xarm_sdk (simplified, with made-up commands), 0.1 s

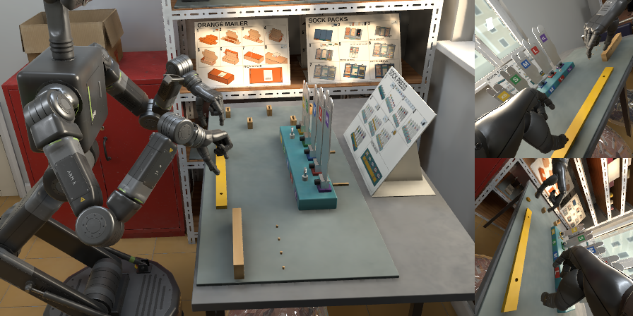R 463 -171 137, 40 2 -92, 37 91 19, 36, tips 15 12 125, 15 82 126, 6 44 74, -10 41 66, -21 39 59. L 431 109 137, 13 -21 -97, -85 48 -21, 36, tips 15 -12 124, 15 -82 125, 6 -43 74, -10 -40 66, -22 -39 60. Base. Camera 514 -1359 807, 0 88 -48, 100 -2 -4
right.set_servo_cartesian([462.9, -170.8, 136.7, 168.5, 20.6, 153.6])
right.set_gripper_position(320)
right.move_thumb(15.0, 11.7, 124.6)
right.move_index(15.3, 82.0, 125.6)
right.move_middle(6.1, 43.8, 74.4)
right.move_ring(-9.6, 40.6, 66.4)
right.move_little(-20.9, 39.3, 59.2)
left.set_servo_cartesian([430.8, 108.5, 137.2, -167.5, -7.0, -120.7])
left.set_gripper_position(319)
left.move_thumb(15.0, -11.7, 124.3)
left.move_index(15.3, -82.1, 125.4)
left.move_middle(6.3, -43.3, 74.4)
left.move_ring(-9.7, -40.4, 65.6)
left.move_little(-21.6, -38.5, 59.9)
base.move(0.0, 0.0, 0.0)

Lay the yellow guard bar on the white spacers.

right.set_servo_cartesian([461.5, -170.7, 124.0, 168.4, 15.5, 139.0])
right.move_thumb(15.0, 12.4, 124.6)
right.move_index(15.3, 82.2, 125.6)
right.move_middle(6.5, 43.7, 73.7)
right.move_ring(-9.6, 40.6, 66.5)
right.move_little(-21.4, 39.3, 58.5)
left.set_servo_cartesian([441.3, 119.2, 109.9, -173.0, -4.3, -106.6])
left.move_thumb(15.0, -12.0, 124.3)
left.move_index(15.3, -81.8, 125.3)
left.move_middle(6.3, -43.3, 74.2)
left.move_ring(-9.8, -40.4, 65.4)
left.move_little(-21.5, -38.6, 60.0)
